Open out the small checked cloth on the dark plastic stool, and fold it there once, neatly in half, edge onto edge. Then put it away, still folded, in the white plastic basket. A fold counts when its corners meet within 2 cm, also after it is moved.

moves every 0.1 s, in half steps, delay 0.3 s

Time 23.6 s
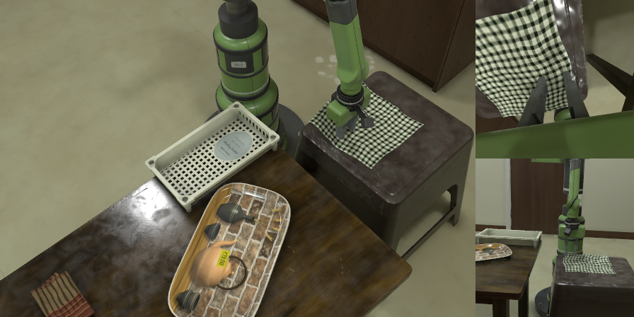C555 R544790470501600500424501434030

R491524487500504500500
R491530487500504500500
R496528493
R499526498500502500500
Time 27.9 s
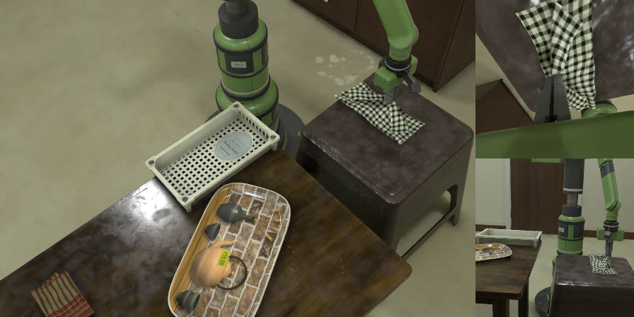C555 R575788495500600500420500440003

R477504487499538502493
R477504487499538502488
R476504489500538500500
R477502487500538500494
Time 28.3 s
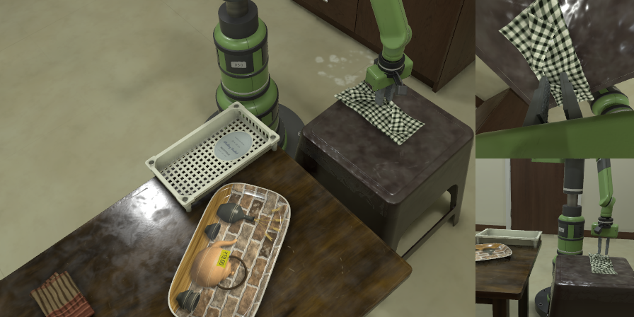C555 R570786492500600500407501462018

R479502487500538500500
R481504488500536500500
R485504494500522500500
R492502498500508500500
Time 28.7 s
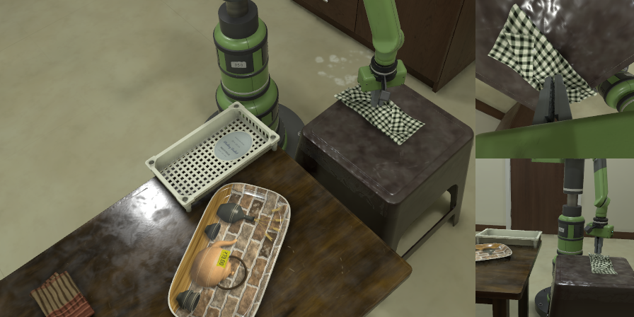C555 R565787489500600500401500488000

hold
hold
hold
R503518497
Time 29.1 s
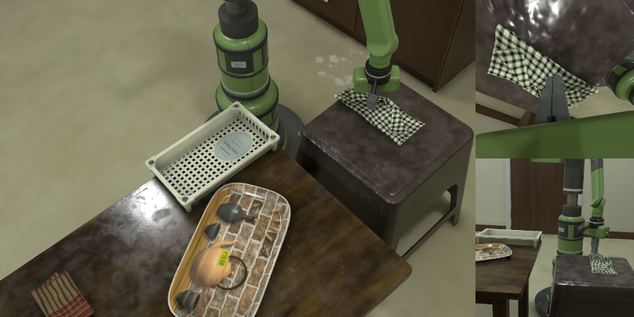C555 R563788488500600500400500502000

R504536493
R504544495
R503540497
R502536499
R501530498500498500500
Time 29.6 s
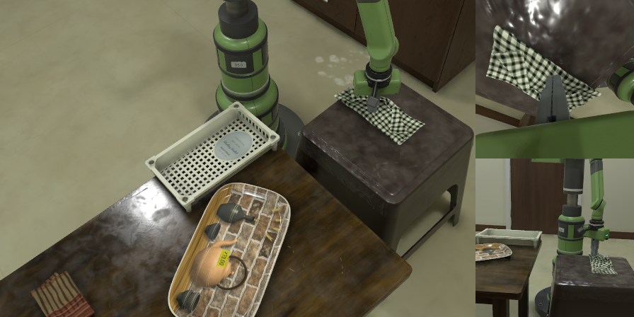C555 R563792487500600500400500502000

R500518500500484500500
R497506503500470500500
R494504507500462500500
R494504507500462500500
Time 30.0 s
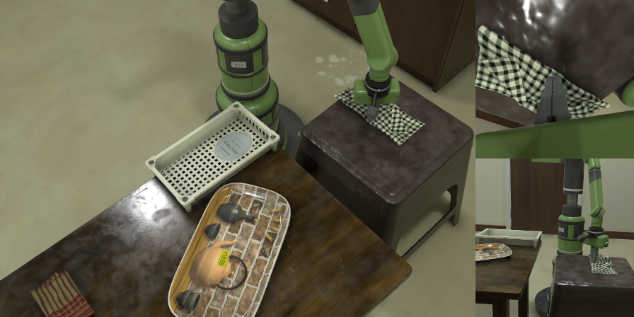C555 R564799487500600501400500501000

R494504507500462500500
R494504507500460500500
R494504507500460500500
R494504507500460500500
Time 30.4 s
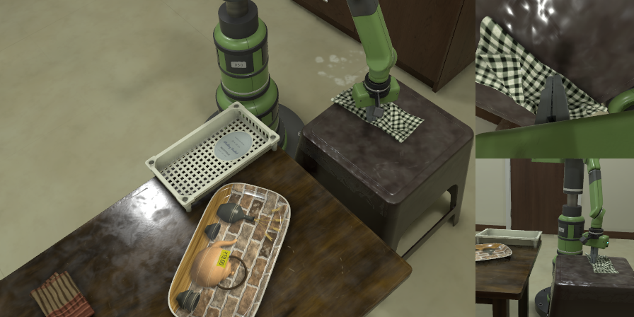C555 R563799487500600500403500475000

R493504508500460500500
R493504508499460502500
R493504508501460502500
R494504507502462501500
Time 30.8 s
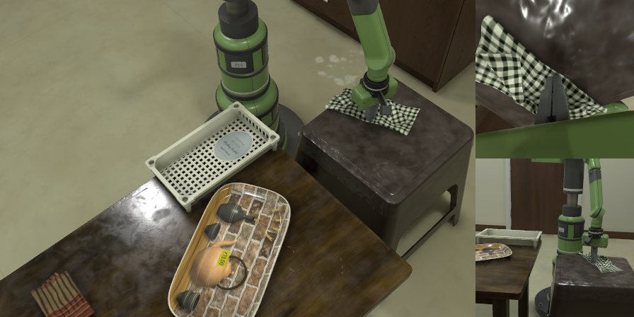C555 R563799488501600500414500449000

R494504507500462500500
R494504507500460500500
R494504507500460500500
R494504507500462500500
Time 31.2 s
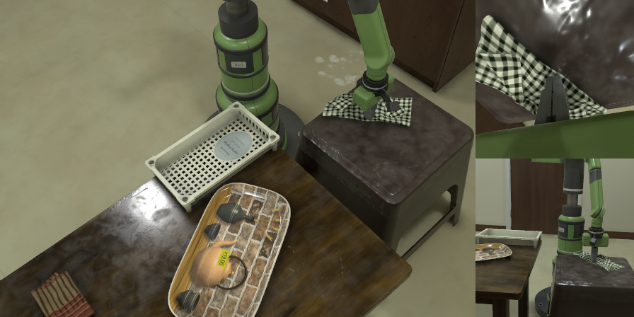C555 R562799489500600500431500428000

R494504507499460502500
R494504507501460502500
R494504507502460501500
R494504507500462500500
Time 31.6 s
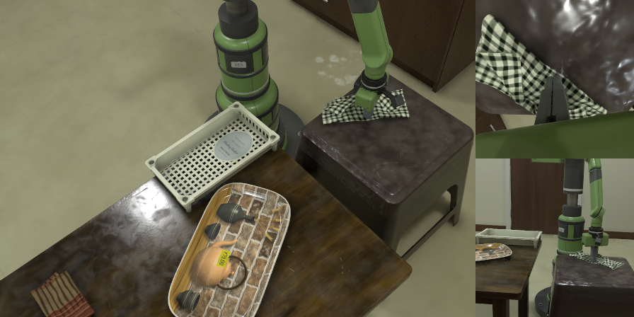C555 R562799490501600500453500412000

R492504506500462500500
R491504510500462500500
R484504518502466501500
R474504530502474501500
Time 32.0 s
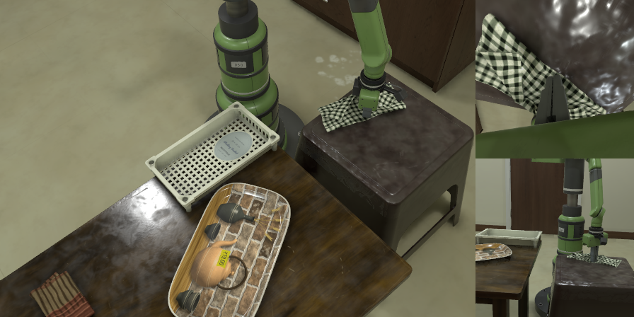C555 R561799491500600500479500402000

R463504541
R454504549499496502500
R456504550
R462504543
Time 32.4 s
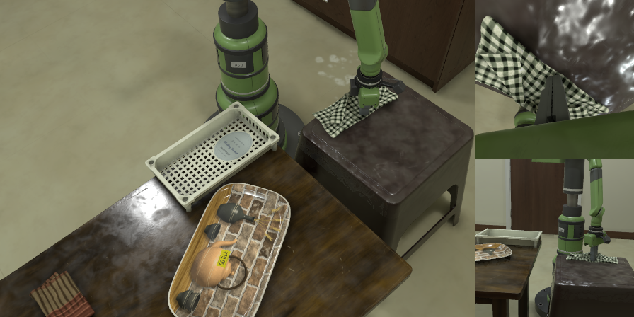C555 R558799495501600500500500400000

R475504528
hold
hold
hold
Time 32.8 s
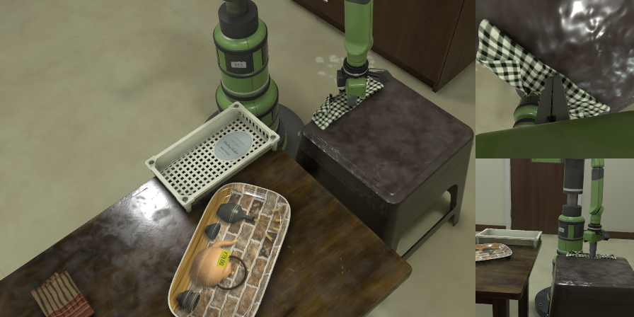C555 R550799503500600500500500400000

hold
hold
hold
hold
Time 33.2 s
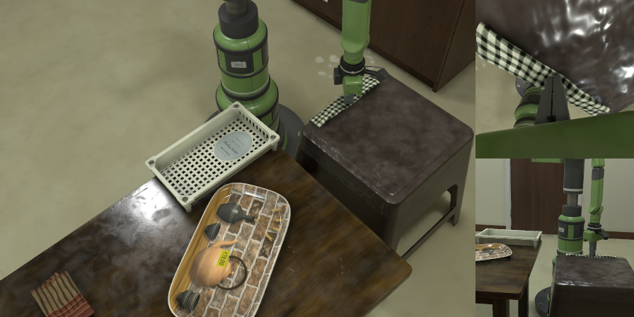C555 R550799504500600500500500400000

hold
hold
hold
hold
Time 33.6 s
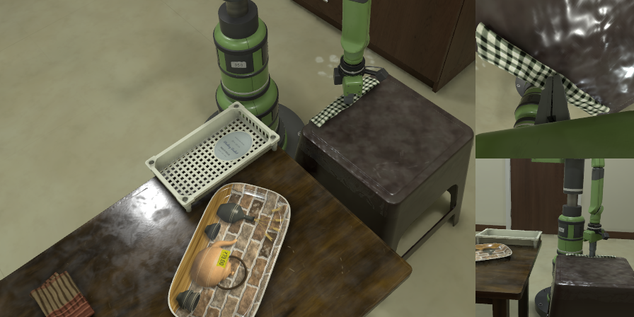C555 R550799504500600500500500400000

hold
hold
hold
hold
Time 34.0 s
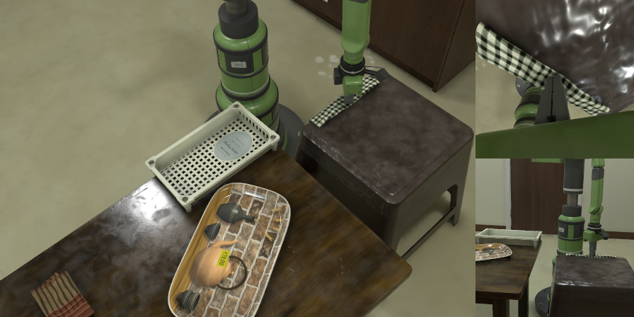C555 R550799504500600500500500400000

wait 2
R510504488
R527504473
R542504458
R547504453
R551504448
R550504450
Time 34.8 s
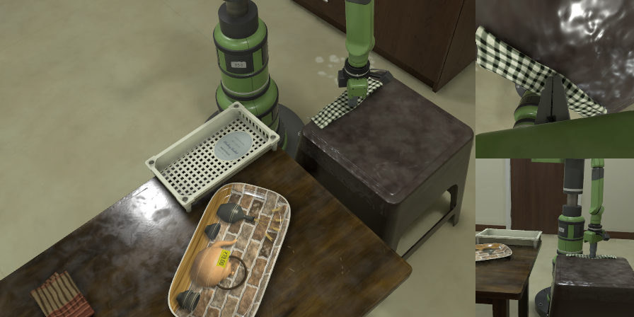C555 R555799499500600500500500400000

R544504457
R533500466
R514480481501502498500
R498460491501508498510
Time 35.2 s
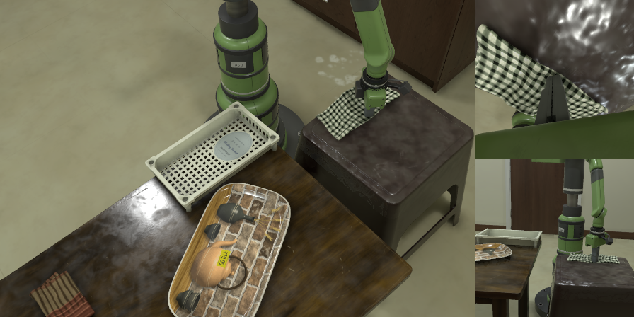C555 R565799489500600500500500400000

R481454494498522499500
R467464492500534500516
R461474492500538500500
R462478493500540500510
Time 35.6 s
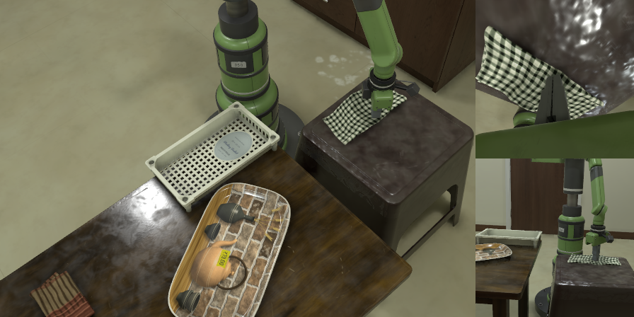C555 R565793487500600500493500400002

R461478492499540502500
R461478492499540502507
R459482490500540500500
R460486488500540500505
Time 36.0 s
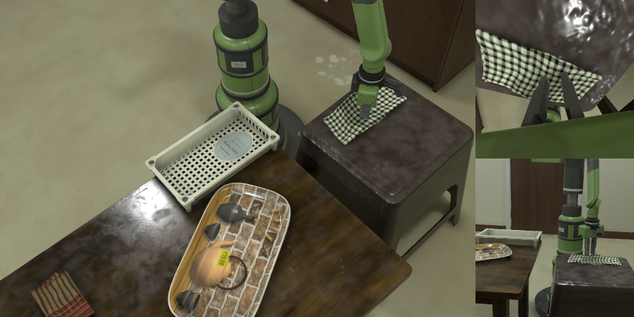C555 R557788485500600500466500406023

R457494483502540501500
R456500479502538501503
R457506477500536500500
R463508478500532500500
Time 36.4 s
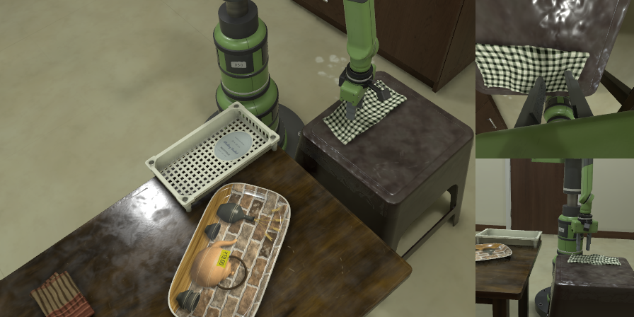C555 R548785483500600500440500420035

R475506486500520500500
hold
hold
hold
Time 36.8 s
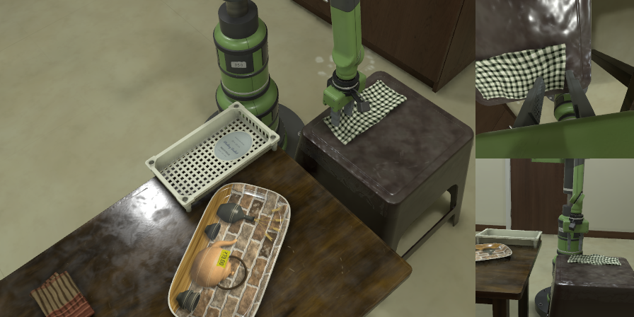C555 R541786478501600500424501435038

R500520500501504498500
R499538498503510497500
R498546499503510497500
R501540498502506499500
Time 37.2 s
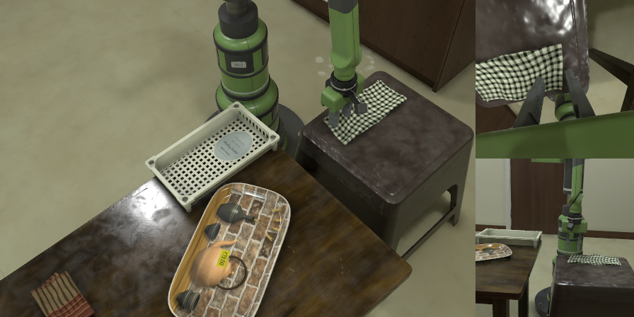C555 R541787478501600500424501436038

R500534500501504498500
R500528500500502500494
R501518502500500500500
R505508504501500498487
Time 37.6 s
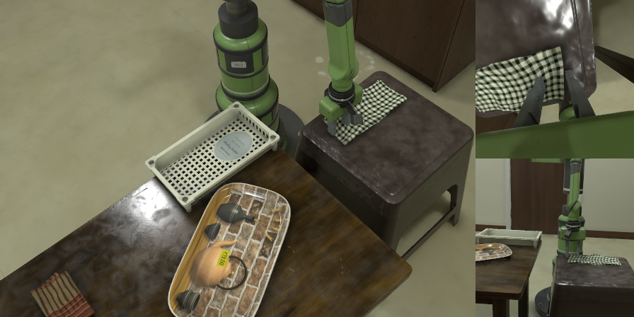C555 R541796478503600502420503440038

R507506506
R507504504501500498493
R508506507
R508504507501500498491
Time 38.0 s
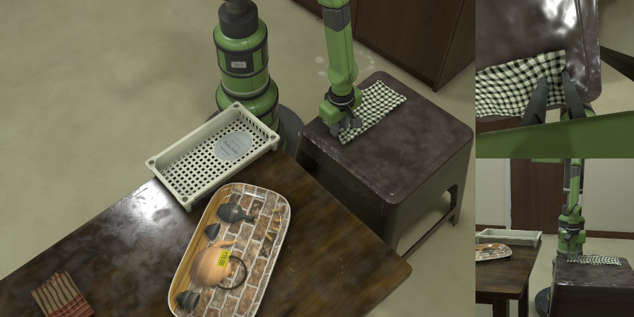C555 R542798479503600503420504440025

R510506509501500498491
R512504508500500500495
R508504507500500500495
hold
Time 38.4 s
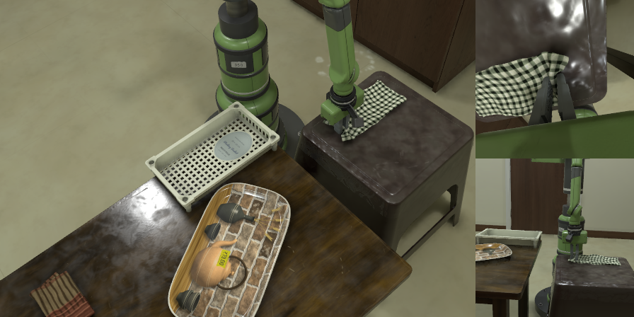C555 R543799480505600503420506440009

hold
hold
R489484495499500504500
R476464489496500505490
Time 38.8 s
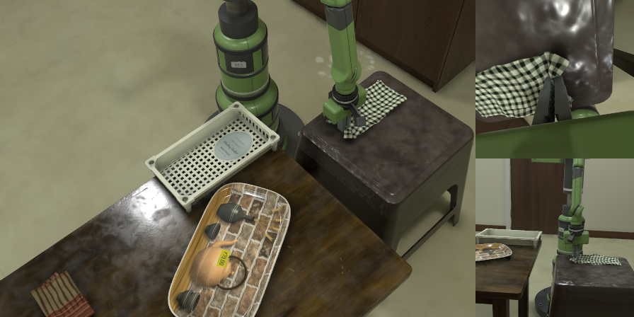C555 R545799480505600503420506440004

R457448483496500507500
R433444486496500507500
R415448490
R404452494499502502500
R399458495
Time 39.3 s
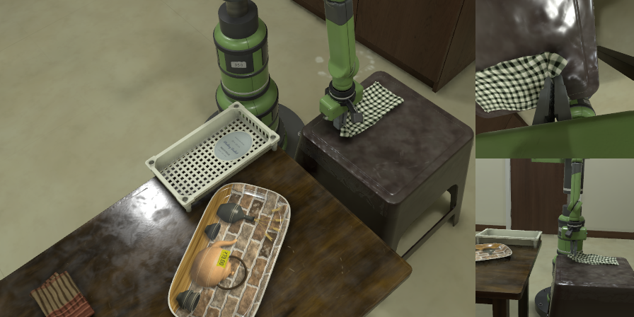C555 R538791478501600501420501440003

R397462495500502500500
R396468492500504500500
R397474488
R399478489501504502500
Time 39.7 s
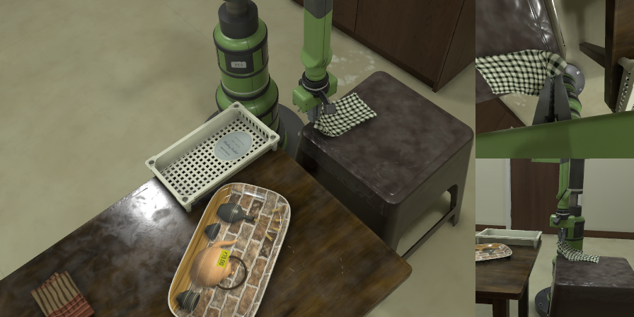C555 R518781477500600500419500441003

R407484489501504502500
R426488490
R445492494499502502500
R472496496
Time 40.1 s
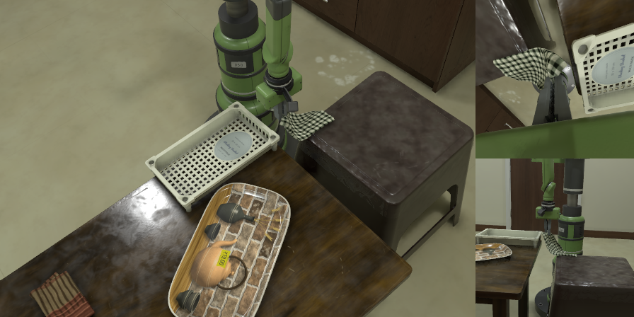C555 R497776475501600500418501443003

hold
R500500500
hold
hold
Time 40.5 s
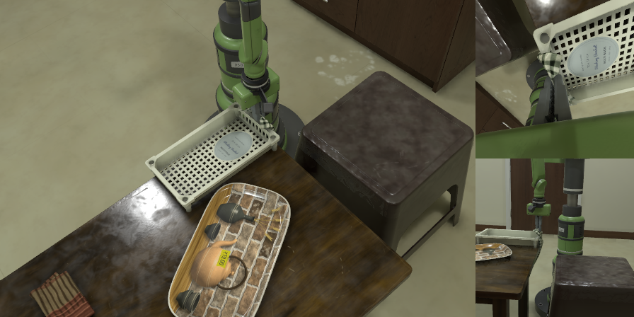C555 R488775474500600500417500444003

hold
hold
hold
hold
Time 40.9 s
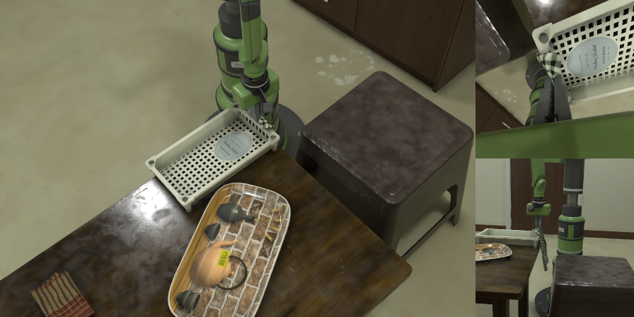C555 R488775474500600500417500444003

hold
hold
hold
hold
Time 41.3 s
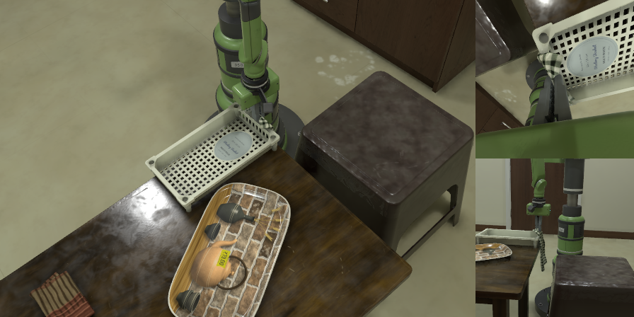C555 R488775474500600500417500444003

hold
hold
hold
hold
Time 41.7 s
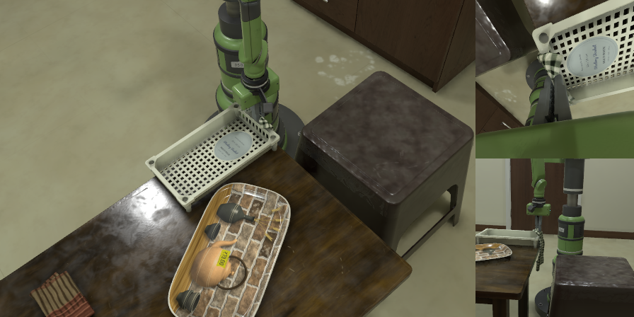C555 R488775474500600500417500444003

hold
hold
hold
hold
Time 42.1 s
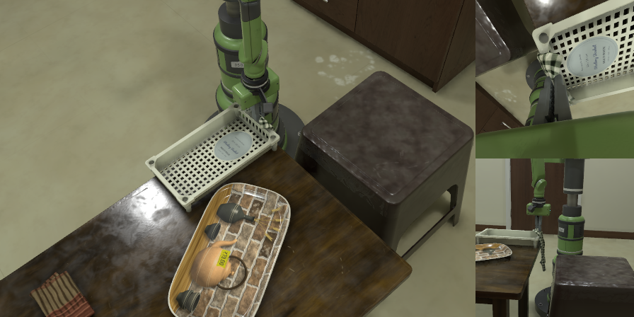C555 R488775474500600500417500444003

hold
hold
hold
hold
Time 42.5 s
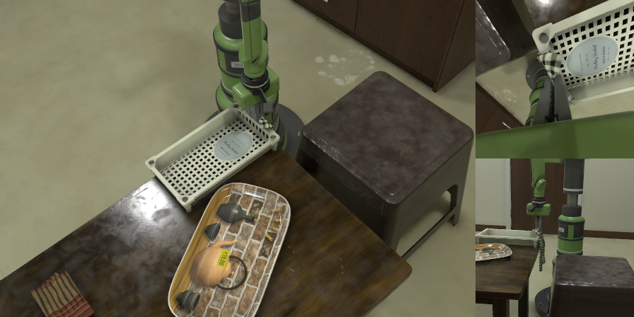C555 R488775474500600500417500444003

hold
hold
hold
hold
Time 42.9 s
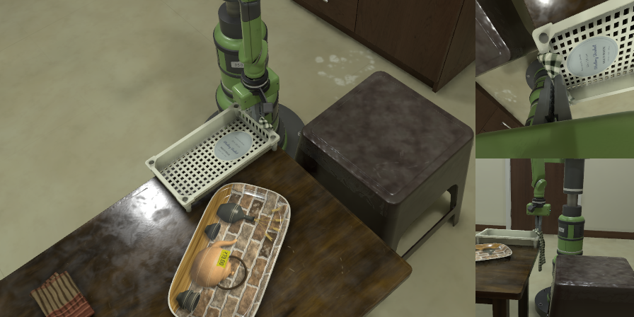C555 R488775474500600500417500444003

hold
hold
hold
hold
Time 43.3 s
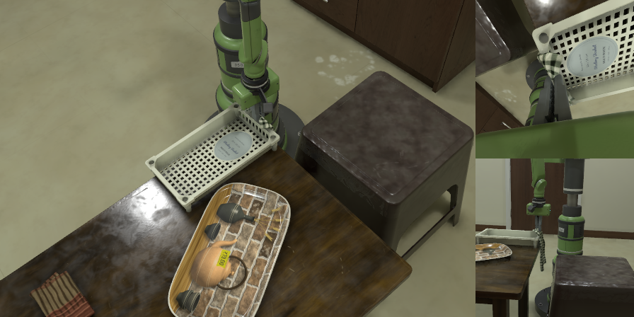C555 R488775474500600500417500444003

R480502484
R458506467
R438512450
R427516443
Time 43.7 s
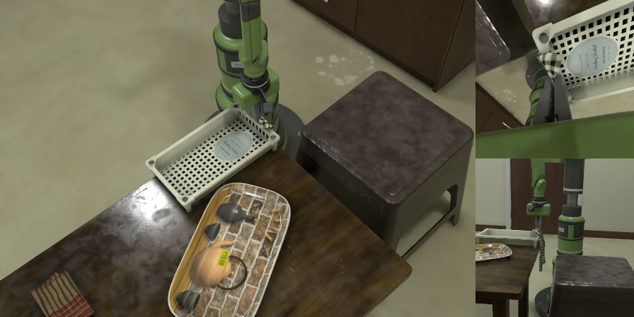C555 R487775474500600500417500444003

R421518437
R424518440
R424522440
R426524440
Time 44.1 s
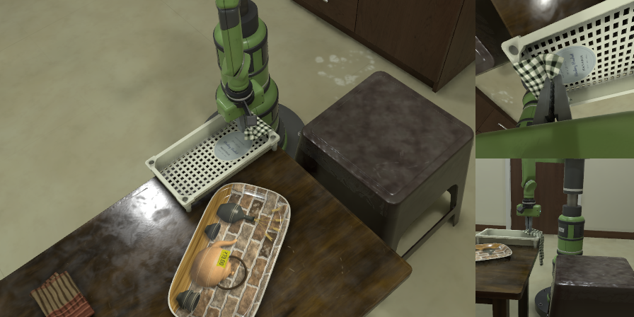C555 R474777463500600501417500444003

R429524444
R434522447
R440520451
R445520454
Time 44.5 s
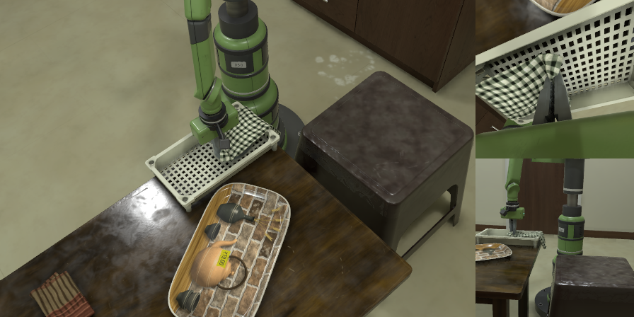C555 R459782451500600501417501444003

R451518460
R460514467
R477508479
hold
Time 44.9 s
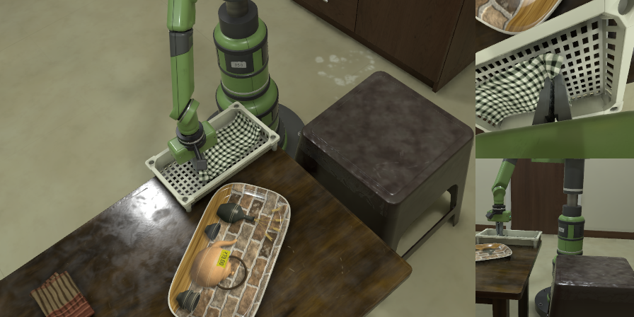C555 R447786441500600501417500444003

R499500498
hold
hold
hold
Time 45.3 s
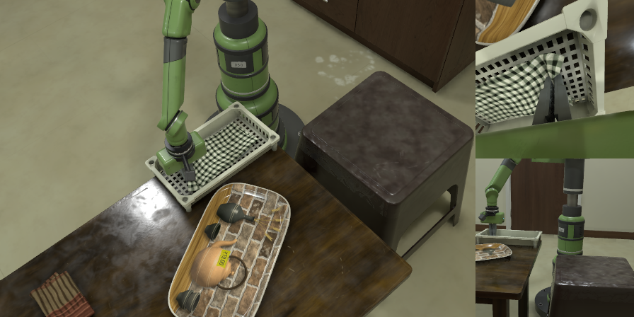C555 R443788438500600500417500444003

R500494500500500500518
R500488500500500500532
R502472501
R505454506500500500538
R511430520
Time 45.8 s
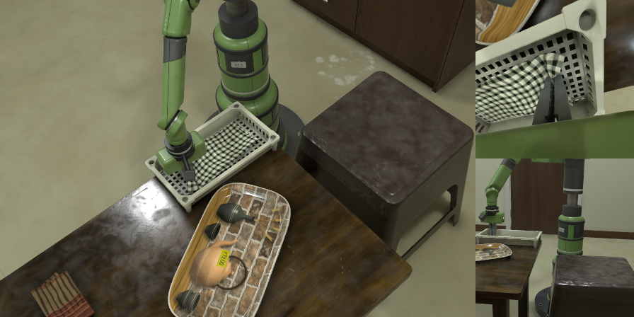C555 R443787438500600500417500444009

R516412536500500500525
R518406551
R518412560501500498505
R516428553
